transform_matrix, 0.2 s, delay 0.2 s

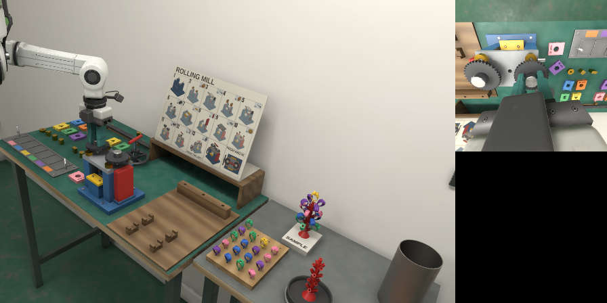R 659 158 186, 0 0 -100, -31 95 0, 26. Base. Camera 179 -851 741, 66 59 -46, 71 -70 12
matrix: -0.952 -0.307 -0.004 0.659 -0.307 0.952 0.000 0.158 0.003 0.001 -1.000 0.186; gripper: 0.026
base: 0.000 0.000 0.000

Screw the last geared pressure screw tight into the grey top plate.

matrix: -0.946 -0.323 -0.004 0.660 -0.323 0.946 0.000 0.158 0.004 0.001 -1.000 0.187; gripper: 0.041
